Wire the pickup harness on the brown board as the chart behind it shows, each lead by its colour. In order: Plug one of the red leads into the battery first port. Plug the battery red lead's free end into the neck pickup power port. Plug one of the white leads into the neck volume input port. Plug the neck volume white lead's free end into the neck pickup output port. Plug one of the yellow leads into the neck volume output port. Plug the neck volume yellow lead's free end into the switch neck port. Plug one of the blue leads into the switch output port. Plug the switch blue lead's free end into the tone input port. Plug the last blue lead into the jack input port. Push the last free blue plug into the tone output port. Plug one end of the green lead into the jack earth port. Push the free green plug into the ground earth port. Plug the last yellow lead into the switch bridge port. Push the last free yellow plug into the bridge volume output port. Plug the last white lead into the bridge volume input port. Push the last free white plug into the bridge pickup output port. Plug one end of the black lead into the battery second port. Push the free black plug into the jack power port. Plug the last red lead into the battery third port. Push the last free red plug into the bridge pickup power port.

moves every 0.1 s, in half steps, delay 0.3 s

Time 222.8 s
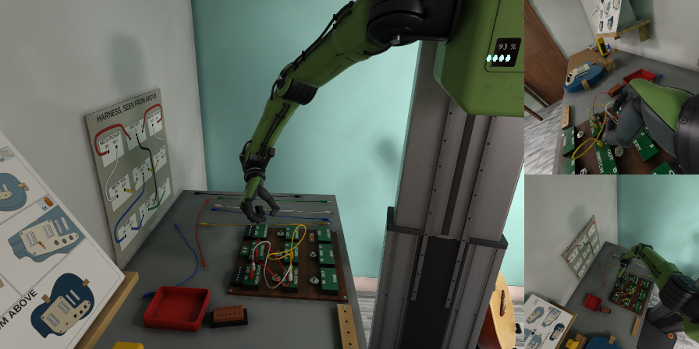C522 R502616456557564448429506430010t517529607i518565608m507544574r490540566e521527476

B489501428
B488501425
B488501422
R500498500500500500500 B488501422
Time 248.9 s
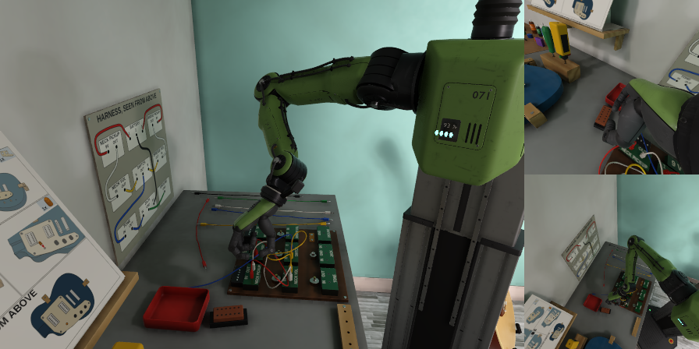C522 R491615407510593465402504482010t517529606i518565608m506543574r490540566e505535494

hold
hold
hold
R500494500e500496500
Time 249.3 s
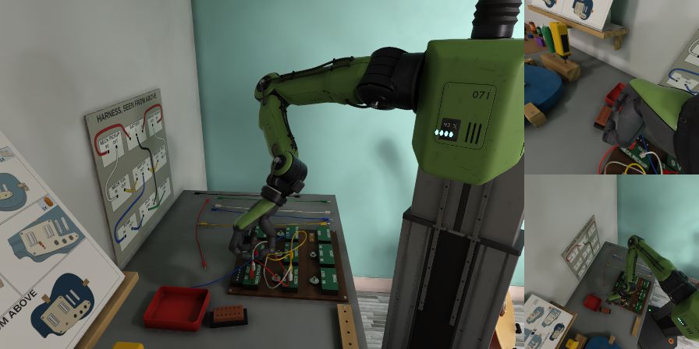C522 R491615407510593465402504483010t517529606i518565608m506543574r490540566e505536494

R500482500e500482500
R500468500e500468500
R502460499e501462502
R501464502e501466502
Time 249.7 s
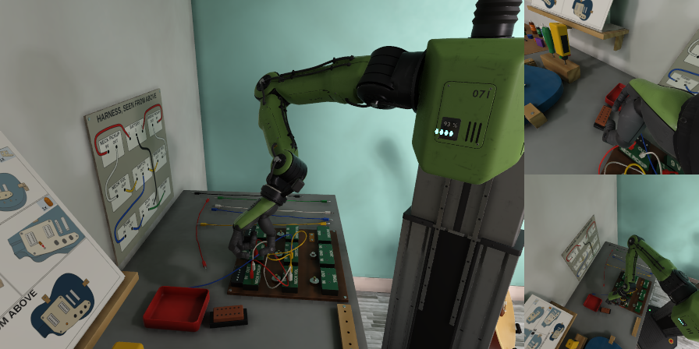C522 R491614407510593464402504483010t517529606i518565608m506543574r490540566e505535494

R501478502e501478502
hold
hold
hold
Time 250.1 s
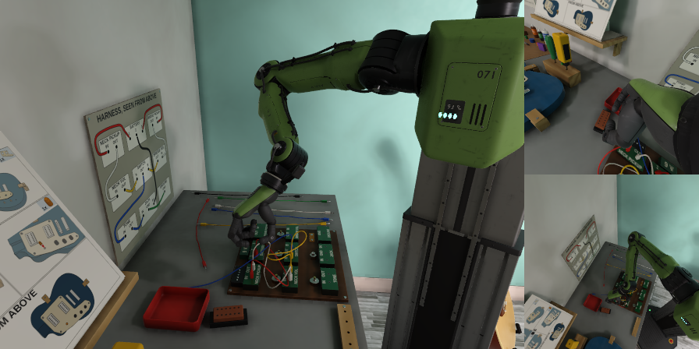C522 R491606407510593465402504482010t517529606i518565608m506543574r490540566e505527494

hold
R470512511503504508500t500504500i500496500
R440524524507510515500i501495500
R424534532510514520500t501504500i501495500
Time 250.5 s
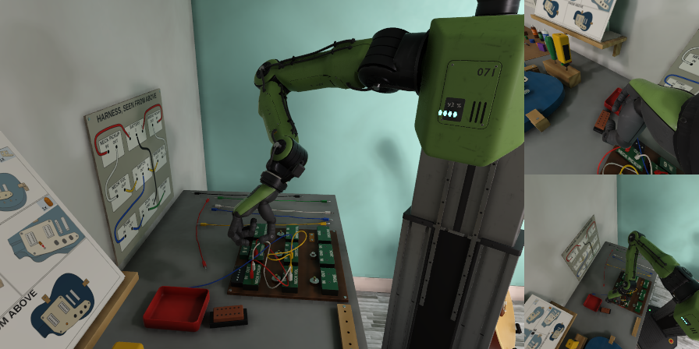C522 R491606407510593465402504483010t517529606i518565608m506543574r490540566e505527494

R416542533513516520500i501495500
R415550531516518518500t500502500i500495500
R415554528521520514500t500502500
R416558526525520509500t500503500
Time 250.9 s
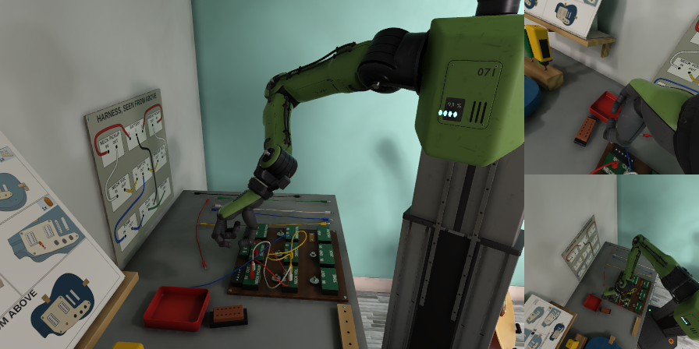C522 R477612413497595470401493490003t517533606i518560608m506543574r490540566e512536497

R418562522527518502500t500503500
R426562520529516495500t500499500
R437556517530514489500t500501499i501497499m500500499r500500498
R451542513524512489500t500499500i500499500m500500501r500499500
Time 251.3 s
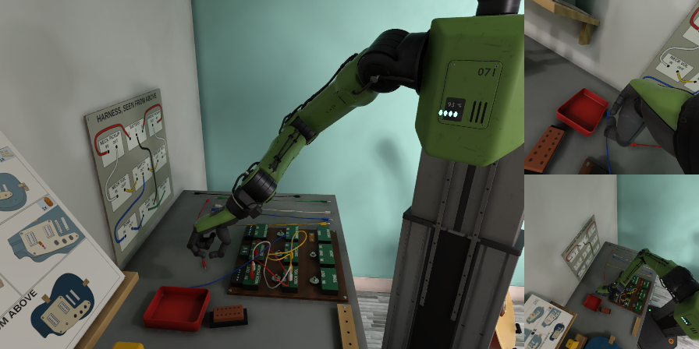C522 R457627421486599490401486504000t518537606i519556608m506543574r490540566e526566487

R467530510519508488500t500502499i500498499m500500499r500500499
R483514508t500502501i500502501m500500501r500500501
hold
hold
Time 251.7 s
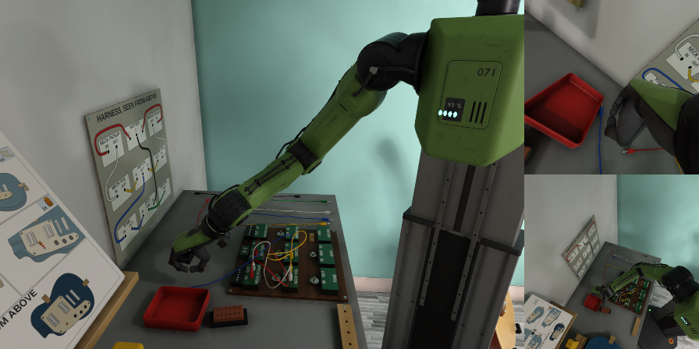C522 R447638425495599510401494510000t518537606i519554608m507543574r490540565e525577471

R498498501500500500500
hold
R500502497
R506512495494500499500
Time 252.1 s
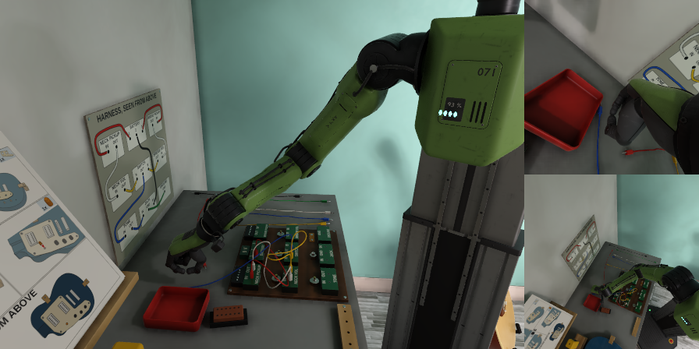C522 R447638425495599510401494510000t518538607i519556608m507543574r490540566e524577471

R511524491490500500500
R511532489487498500500
R511534489486498501500
R509534493487500500500
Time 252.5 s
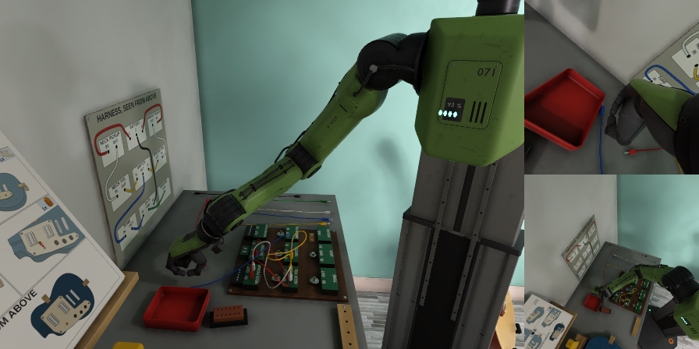C522 R448641424496600507401495511000t518538607i519556608m506543574r490540566e526578470

R503532498492500499500
R500524497494500499500
R500518497496500501500
R500514500
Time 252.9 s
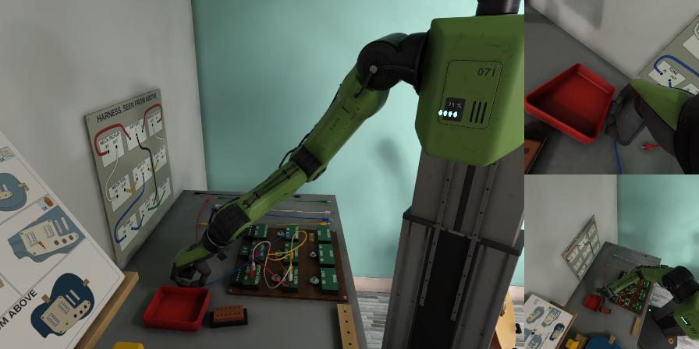C522 R449648422496600499401496510000t518538607i519556608m506543574r490540566e528580470

R500510503498500501500
R498504507500500500500
R494502515503500500500
R489500521506500501500
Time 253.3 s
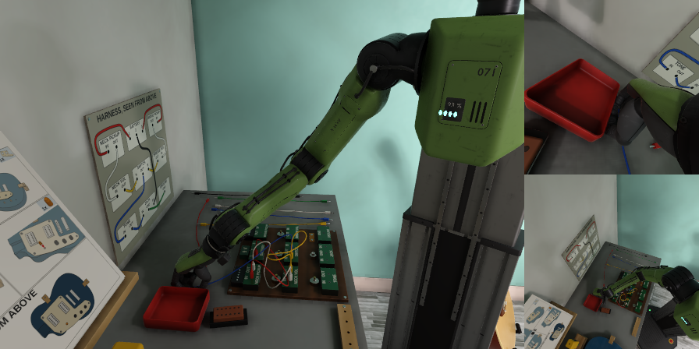C522 R449652422496600496401496510000t518538607i519556608m506543574r490540566e529581468

R486500524508500501500
R481500525508500501500
R479500525510500500500
R477498526510502500500
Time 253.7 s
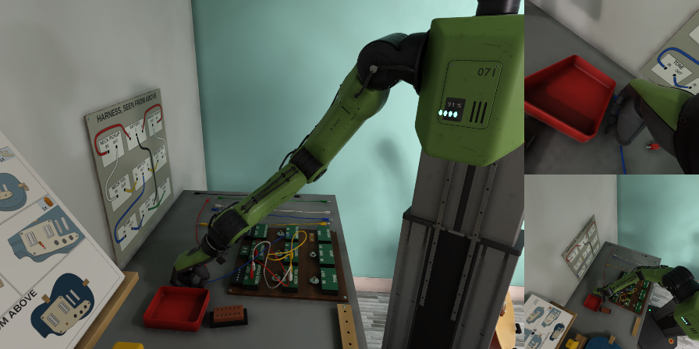C522 R447652425495600499401496510000t518538607i519556608m506543574r490540566e528580469

R475498530510502500500i499500500
R474500528510500500500
R477498526510500500500
R480496523508500501500
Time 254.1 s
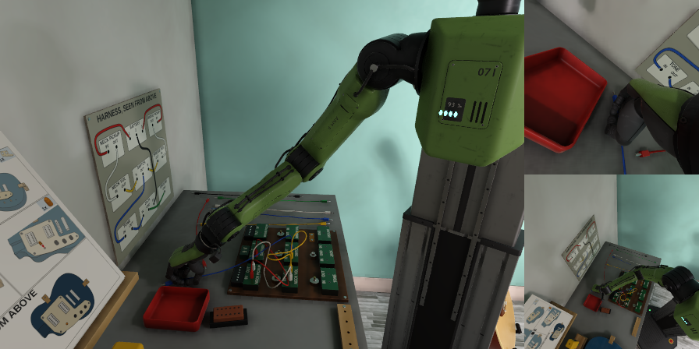C522 R443652431495600506401495511000t518538607i519556608m506543574r490540566e525579468

R482492516507500499500
R490480503507502499500
R495468494507500499500
R498462494510500500500
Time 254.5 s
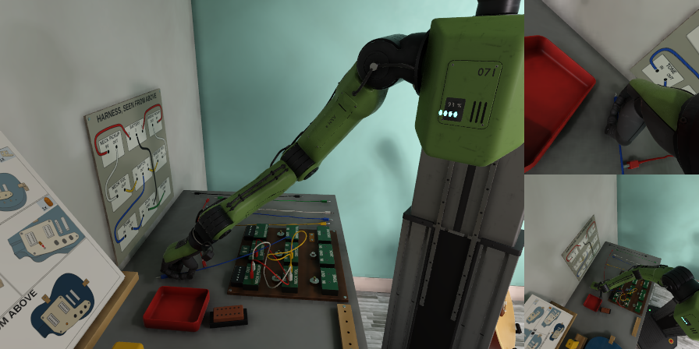C522 R438652437495599513401494510000t518539607i519556608m507543574r490540566e522578468

R500460500510500500500
R500462500510500500500
R501470502509502498500
R503482500
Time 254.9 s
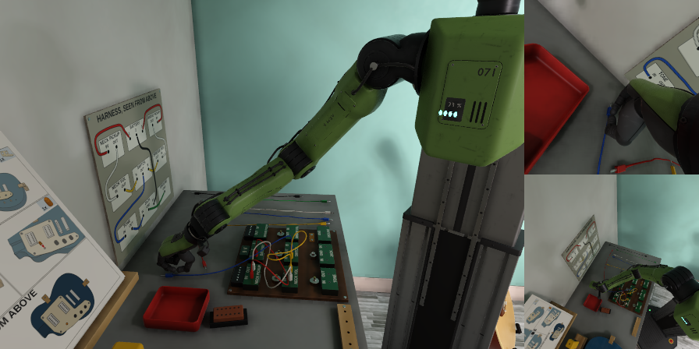C522 R437645437496598519401494510000t518539607i519556608m507543574r490540566e520577468

R502494499
hold
hold
R500498500
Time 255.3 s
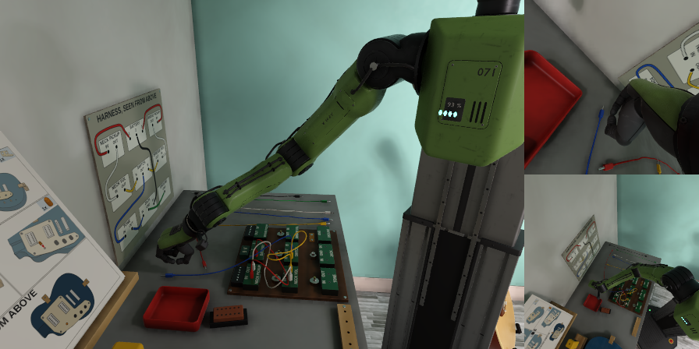C522 R437639437497597524401494511000t518539607i519556608m507543574r490540566e519575469

R500490500e500490500
R500476500e500476500
R500460500e500462500
R500450500e500454503
R501444502e499452506
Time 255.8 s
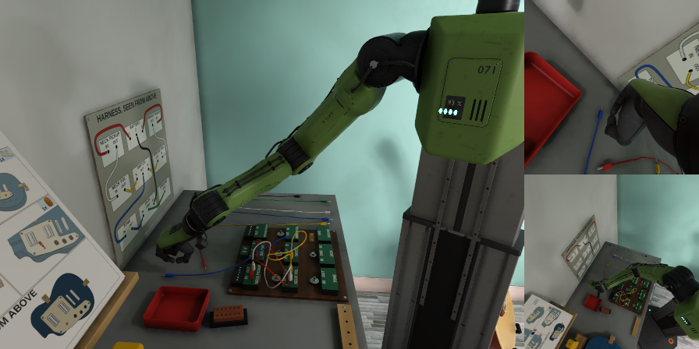C522 R437638437497597524401494511000t518539607i519556608m507543574r490540566e519574469

R501448502e499454506
R500454500e498456501
R500460500e500458497
R500472500e502464496
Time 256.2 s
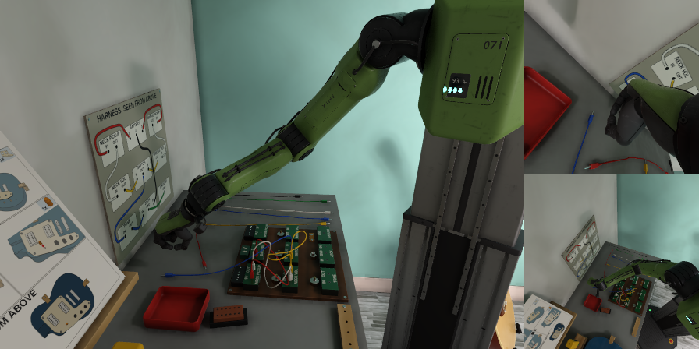C522 R437627437496597524401493511000t518539607i519556608m507543574r490540566e519565470

Re500484497
hold
hold
hold
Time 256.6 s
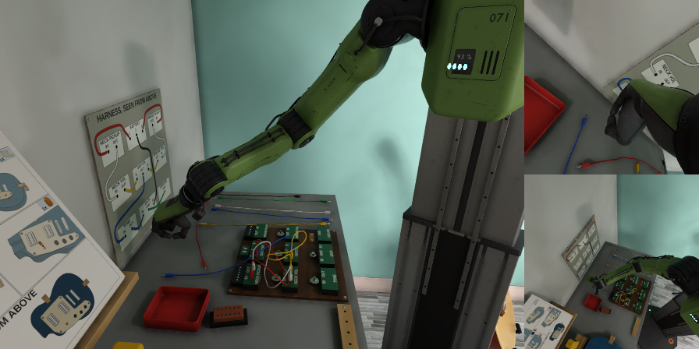C522 R437619437497597524401494511000t518539607i519556608m507543574r490540566e519555469

hold
B500500502
B500500513
B500500530
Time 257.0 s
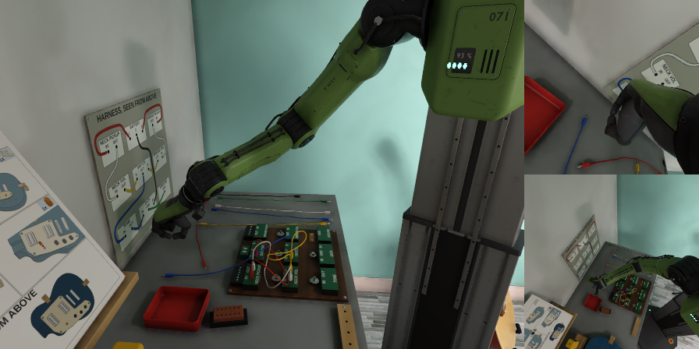C522 R437620437497597524401494511000t518539607i519556608m507543574r490540566e519555469

R499498496 B500500542
B500500541
B500500528
R501500502 B498500512
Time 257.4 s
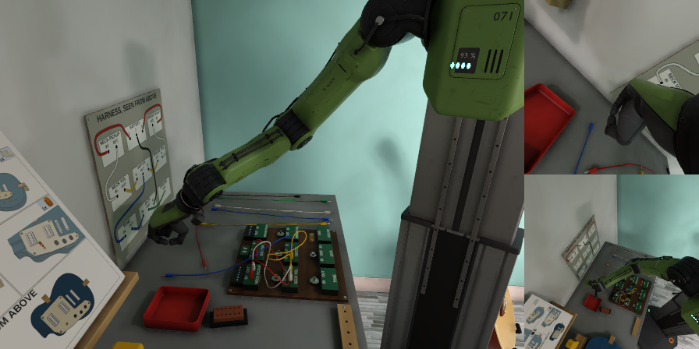C522 R436619427495597523400494505000t518539607i519556608m507543574r490540566e517555465

R501500506 B489500508
B475500516
B461499526
R506494503 B450499534
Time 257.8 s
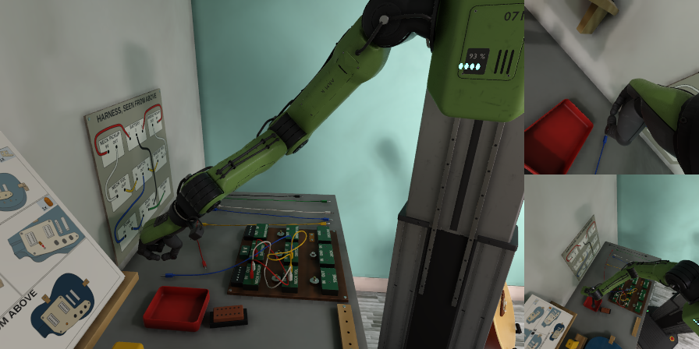C522 R436619415494597523400494497000t518539607i519556608m507543574r490540566e513555457

B444498538
R501498502500498500500 B442498540
B444498539
R497502499500500500500 B450498535
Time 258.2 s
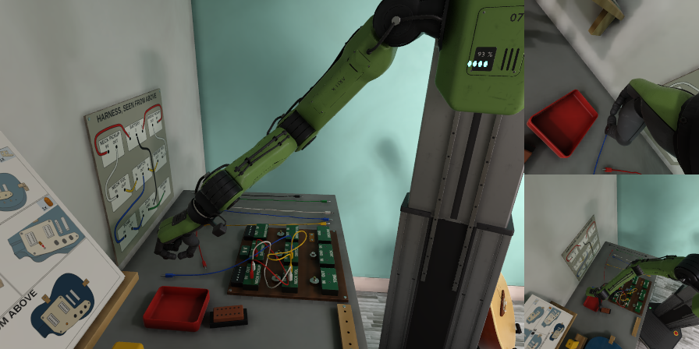C522 R447619416492597523401494489000t518539607i519556608m507543574r490540566e519555464

B460499528
B473499517
B487500508
R496504495
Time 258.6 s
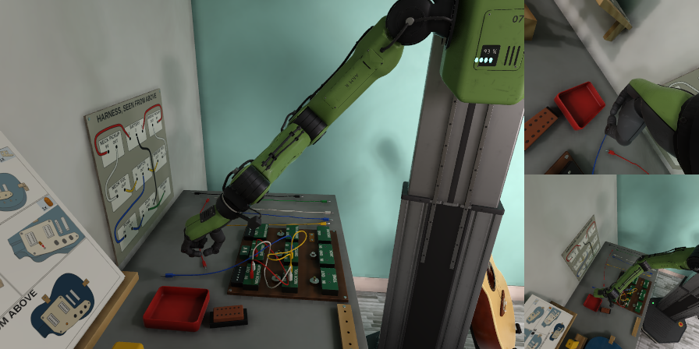C522 R462619418489597521403494476000t518539607i519556608m507543574r490540566e528555476

hold
hold
R503498501
hold
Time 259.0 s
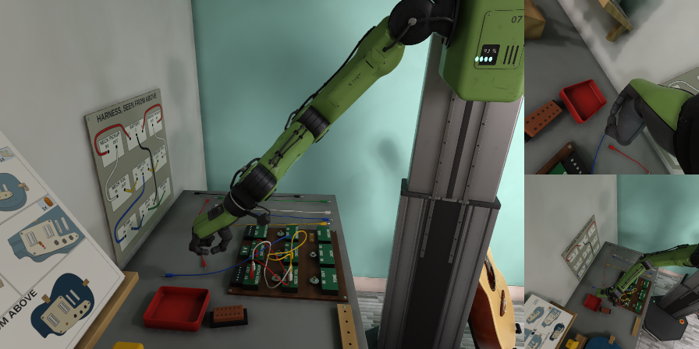C522 R463620419488597521403494475000t518539607i519556608m507543574r490540566e529555478

hold
hold
R484496503499490504500t500497500i500502500
R470490510499478511500t500490501i499509499
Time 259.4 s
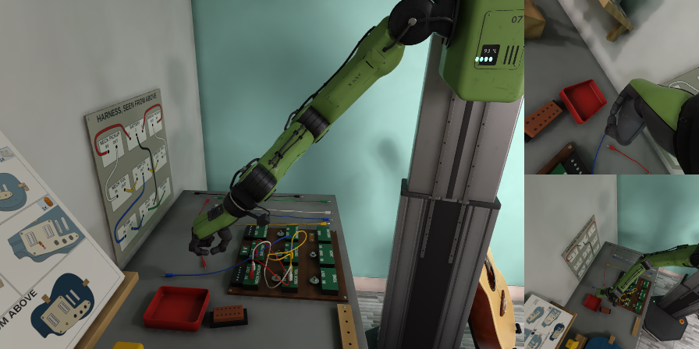C522 R464619419488597521403494475000t518539607i519556608m507543574r490540566e529555477

R463486516498472513500
R459482517499470515500t500494501i499506500
R459480515499468515500t500499499
R463478514500466515500t500500499
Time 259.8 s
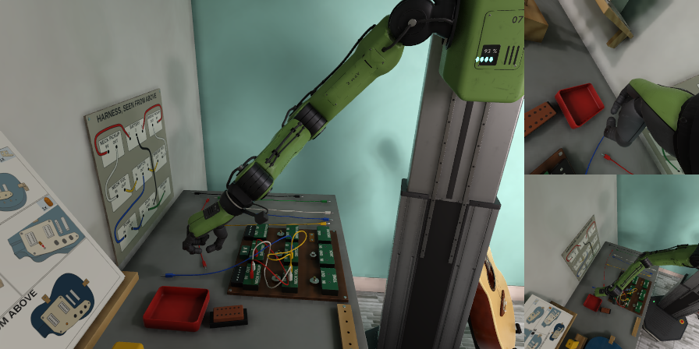C522 R458617420479596518408487462007t518531607i518563607m507543574r490540566e527551482

R465476515502468514500
R465474515502468512500
R468474517502466512500
R469472516504466511500
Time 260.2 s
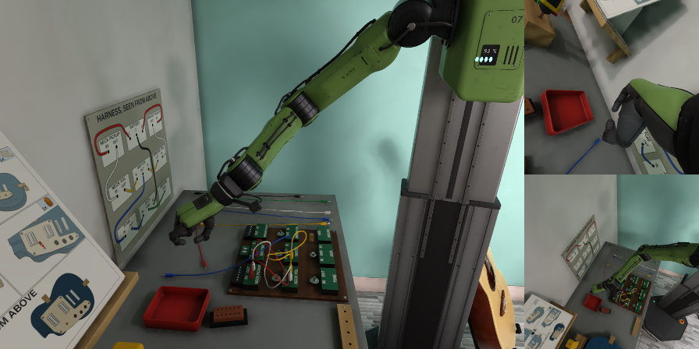C522 R449613423465593512422478441009t518530607i518565608m507543574r490540566e522543489

R469472516506466511500
R472470517507468510500
R474470519509468510500
R476468518509466510500
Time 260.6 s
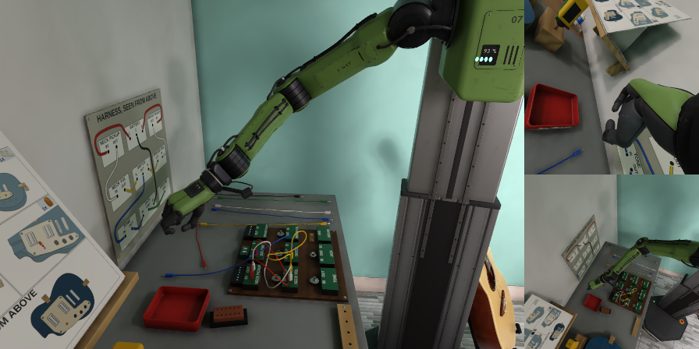C522 R442607426456590505440475424009t518530606i518565608m507543574r490540566e518536493

R478466517509466508500
R481466519511468507500
R481466519513468506500
R481464519513468506500
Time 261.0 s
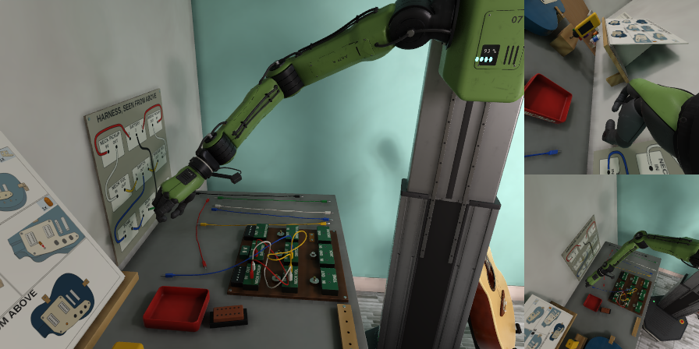C522 R436600430449586498463477410009t518530606i518565608m507543574r490540566e513525495

R483464518513470506500
R485466518512472505500
R488470514512476505500
R491476511509482503500
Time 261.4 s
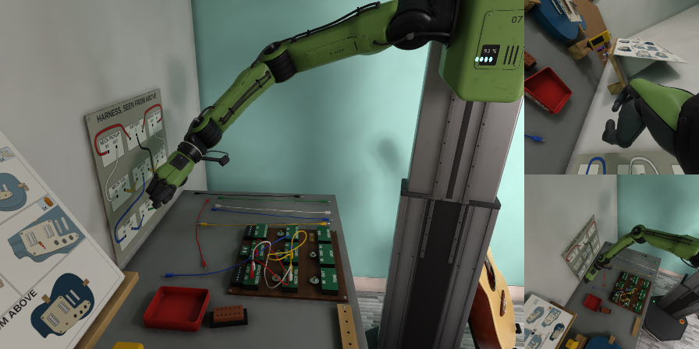C522 R432593434445583493488484402009t518530606i518565608m507543574r490540566e509515495

R496486506506490500500
hold
R500498500500500500500
hold
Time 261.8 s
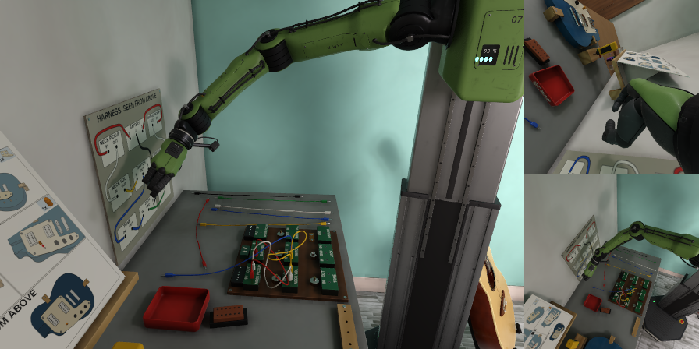C522 R429587437444583490505491400009t518530606i518565608m507543574r490540566e506507492

R500500500
R502506499e500508500
R502518499e500518500
R499530498e500532500
R499542498e500542500
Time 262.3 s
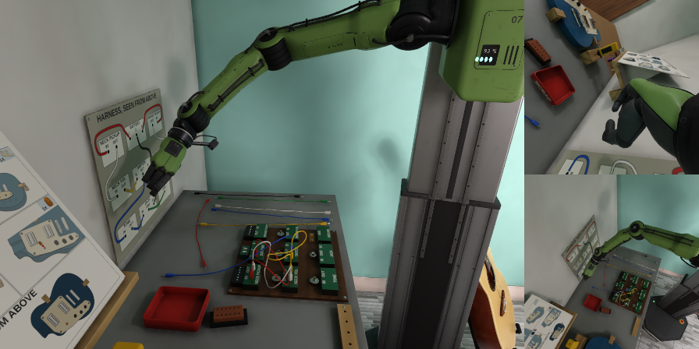C522 R429587437445583490505492400009t518530606i518565608m507543574r490540566e505506492

R499550498e503548501
R500554500e504552505
R498552501e503550503
R497546499e500546500
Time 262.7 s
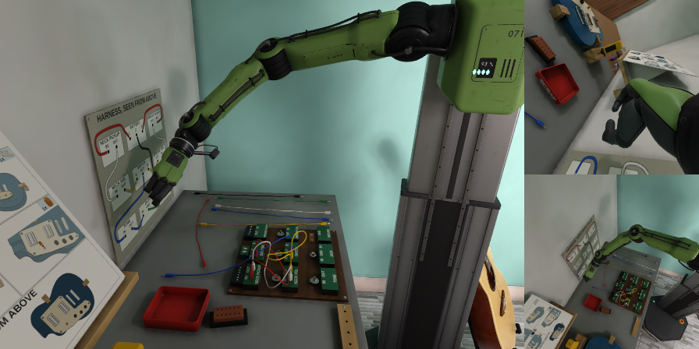C522 R429594437445583491505492400009t518530606i518565608m507543574r490540566e505512492

R497544497e500544500
R497544497e500542500
R497546499e500544500
R497548499e501546502
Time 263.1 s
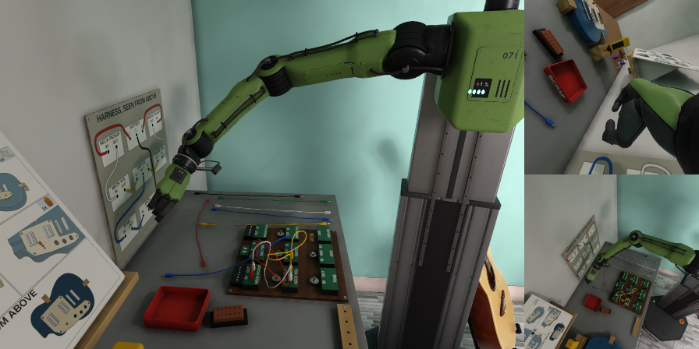C522 R430605437444582490505492400009t518530606i518565608m507543574r490540566e506523493

R497546499e501546502
R497546499e500544500
R497546499e500544500
R497544499e500542500
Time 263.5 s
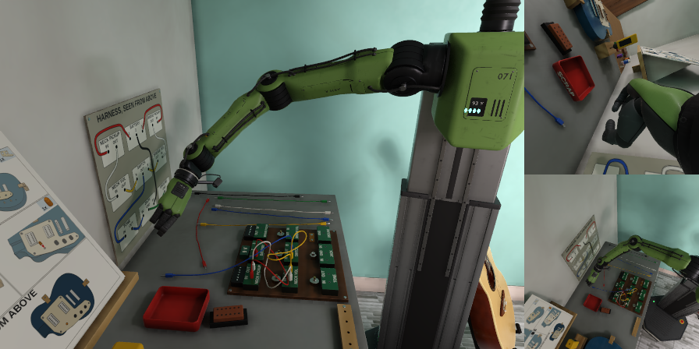C522 R430615437444582491505492400009t518530606i518565608m507543574r490540566e506533493

R497536499e497536497
R497524499e497524497
R499510498
hold
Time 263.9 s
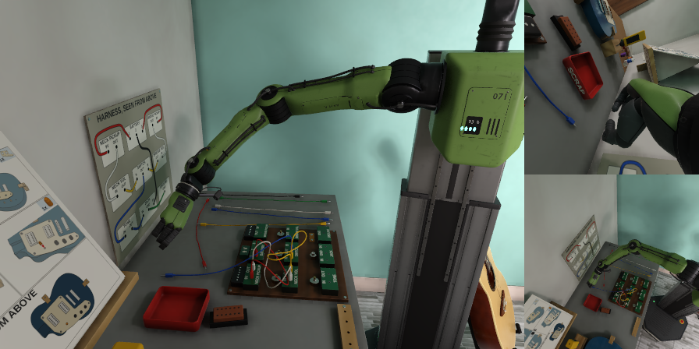C522 R429625437444582491505492400009t518530606i518565608m507543574r490540566e506543493

hold
hold
hold
R494516508497500509500t500498500i500502500
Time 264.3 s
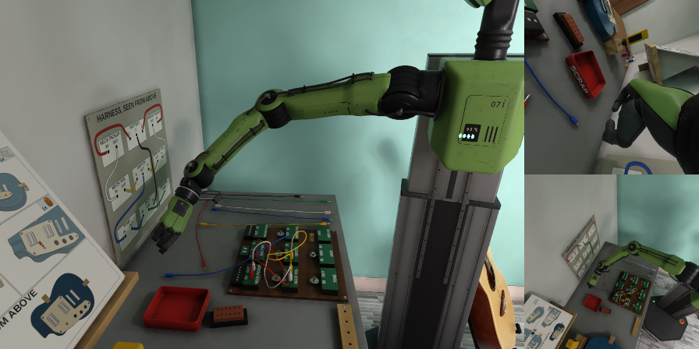C522 R429627437445583490505492400009t518530606i518565608m507543574r490540566e505546492

R488532516496502520500
R491546518495502525500
R497554509495502525500
R504558499497504522500
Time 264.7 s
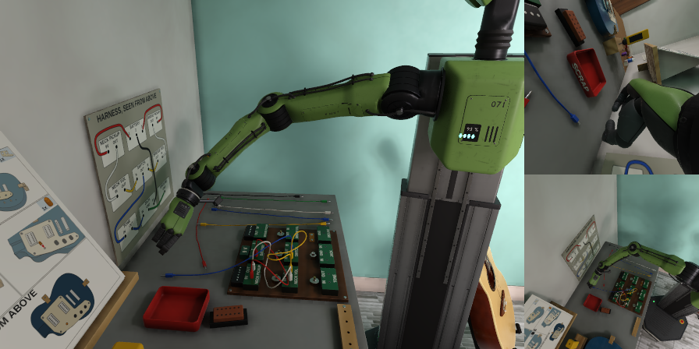C522 R428630439439578489505491401011t518528606i518566608m507543574r490540566e507553494

R508554491500502519500
R511548488501502516500
R509544489500502513500
R506536494499502509500
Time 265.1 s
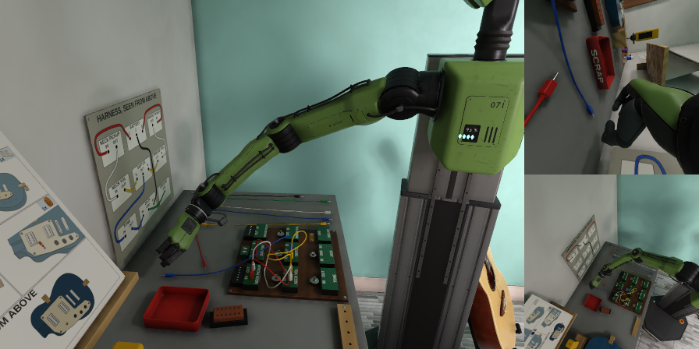C522 R427640439428568489505489401012t518528606i518566608m507543574r490540566e513566494

R503526497500502506500
R501518497500500506500
R502514499499500504500
hold
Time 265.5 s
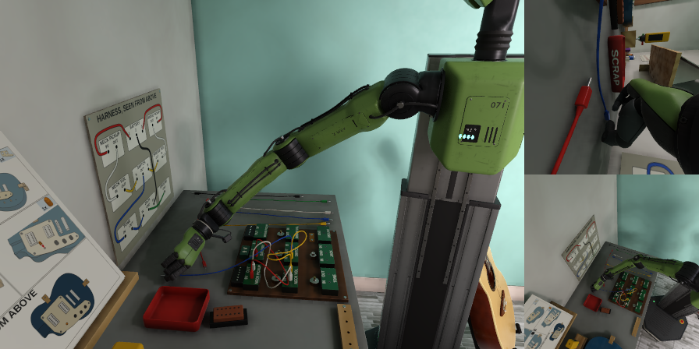C522 R429649438422562490505489401012t518528606i518566608m507543574r490540566e518578490

Rt502499501
R500506500t503499501
Rt504498501
hold
Rt505498501
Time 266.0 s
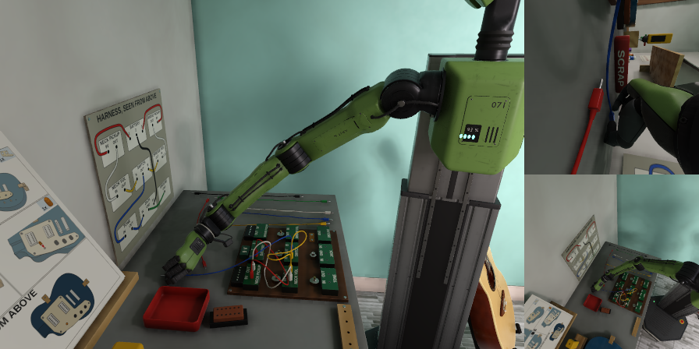C522 R429651437420560490505490401011t515528606i518566608m507543574r490540566e519581488

R499504503t504503501i500496500
Rt503504501i500495500
Ri500495500
R500504500t502503501i500495500
Ri501495500
Rt503503500i501495500
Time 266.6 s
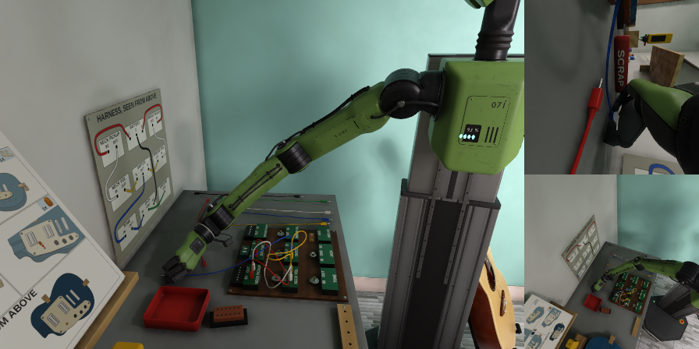C522 R429650438420560490505490401009t515529606i518563608m507543574r490540566e519581488

Rt503503500i501495500
Rt502504500i500495500
Rt501504500i500494499
Rt501502500
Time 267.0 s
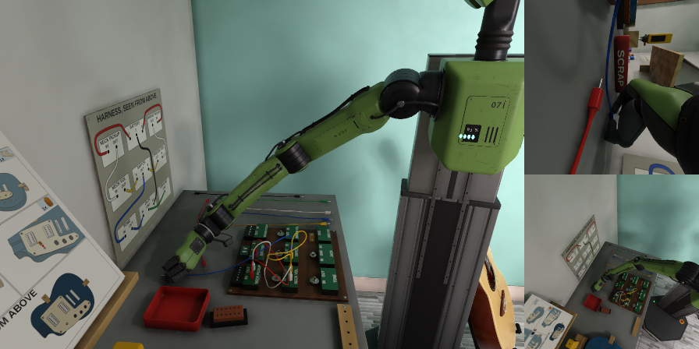C522 R429650437420560490505490401004t515532606i518558608m507543574r490540566e519581488

Rt502501499i501497498m500500499
Rt502503498i501495497m500500497r500500497
Rt502504497i501495496
Rt501505498i501494497m500500497r500500497
